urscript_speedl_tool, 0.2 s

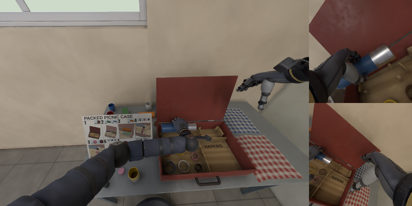R 394 267 334, 0 100 0, -5 0 100, 96, tips 15 -12 123, 21 106 124, 4 106 125, -13 107 122, -28 104 102. L 164 576 402, -4 91 42, 4 42 -91, 51, tips 15 -13 125, 22 -79 126, 4 -80 125, -12 -79 122, -28 -76 109. Base. Head -3 42. Camera 735, 0 67 74, 100 0 0

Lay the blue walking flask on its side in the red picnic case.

speedl(in_tool([0.000, 0.000, 0.000, 0.00, 0.00, 0.00]), a=5) # right
rq_move(0) # right
set_thumb([0.000, 0.000, 0.000]) # right
set_index([0.000, 0.000, 0.000]) # right
set_middle([0.000, 0.000, 0.000]) # right
set_ring([0.000, 0.000, 0.000]) # right
set_little([0.000, 0.000, 0.000]) # right
speedl(in_tool([0.023, 0.019, 0.130, 0.00, -0.02, 0.01]), a=5) # left
rq_move(159) # left
set_thumb([0.000, 0.000, 0.000]) # left
set_index([0.000, 0.000, 0.000]) # left
set_middle([0.000, 0.000, 0.000]) # left
set_ring([0.000, 0.000, 0.000]) # left
set_little([0.000, 0.000, 0.000]) # left
set_base([0.000, 0.000, 0.00])
set_head([0.00, 0.00])
